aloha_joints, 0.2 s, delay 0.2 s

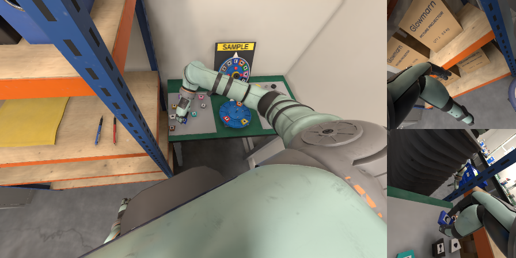R joints 41 41 -40 93 122 -106 -46, 399 -142 361, 1 0 -100, -56 83 -1, 11, tips 13 22 104, 13 53 105, 5 37 57. L joints -29 16 -20 89 -19 -20 45, 178 244 81, -1 0 -100, -100 0 1, 81, tips 13 10 103, 18 -89 104, 3 -90 105. Torso joints 270. Base. Camera 102 -28 903, 39 -22 -89, -42 -91 4
[-0.508, 0.274, -0.352, 1.545, -0.339, -0.350, 0.783, 1.00, 0.013, 0.010, 0.103, 0.018, -0.089, 0.104, 0.003, -0.090, 0.105, 0.709, 0.708, -0.701, 1.627, 2.136, -1.848, -0.808, 0.13, 0.013, 0.022, 0.104, 0.013, 0.053, 0.105, 0.005, 0.037, 0.057, 0.270, 0.000, 0.000, 0.000]

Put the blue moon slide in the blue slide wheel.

[-0.508, 0.275, -0.353, 1.547, -0.337, -0.352, 0.784, 1.00, 0.013, 0.010, 0.103, 0.018, -0.089, 0.104, 0.003, -0.089, 0.105, 0.463, 0.878, -0.480, 1.824, 1.932, -1.556, -0.529, 0.00, 0.014, 0.034, 0.101, 0.014, 0.043, 0.102, 0.005, 0.037, 0.054, 0.270, 0.000, 0.000, 0.000]
